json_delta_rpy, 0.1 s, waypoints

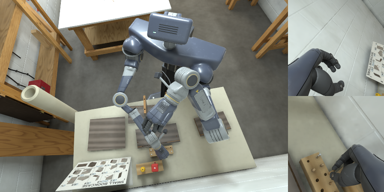R 488 221 864, 0 0 -100, 35 94 0, 0, tips 15 38 125, 16 56 126, 6 44 65, -10 41 57, -22 42 52. L 462 129 1429, 46 2 -89, -85 28 -44, 30, tips 15 -25 124, 24 -69 125, 6 -69 125, -10 -40 66, -22 -39 59. Base. Camera 560 205 2031, -31 -26 -91, -49 87 -8

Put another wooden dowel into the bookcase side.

{"right": {"position": {"x": -7.5, "y": -27.3, "z": 10.0}, "rotation": {"roll": 0.1, "pitch": -0.1, "yaw": -0.5}, "thumb": {"thumb_x": 0.5, "thumb_y": 7.6, "thumb_z": -2.1}, "index": {"index_x": 1.0, "index_y": -7.8, "index_z": -2.5}, "middle": {"middle_x": -0.1, "middle_y": -0.1, "middle_z": -0.1}, "ring": {"ring_x": 0.7, "ring_y": -1.0, "ring_z": 1.2}, "little": {"little_x": 0.7, "little_y": -1.1, "little_z": 1.0}}, "left": {"position": {"x": 1.4, "y": -10.7, "z": -6.0}, "rotation": {"roll": -1.0, "pitch": -3.0, "yaw": -0.5}, "grip": 0.32, "thumb": {"thumb_x": -0.4, "thumb_y": 0.1, "thumb_z": -0.2}, "index": {"index_x": 0.0, "index_y": -0.6, "index_z": 0.5}, "middle": {"middle_x": 0.0, "middle_y": -1.2, "middle_z": 1.1}, "ring": {"ring_x": -0.3, "ring_y": -0.1, "ring_z": 0.5}, "little": {"little_x": 0.1, "little_y": 0.0, "little_z": 0.9}}, "base": {"forward": 0.2, "left": -0.1, "turn_left": 0.0}}
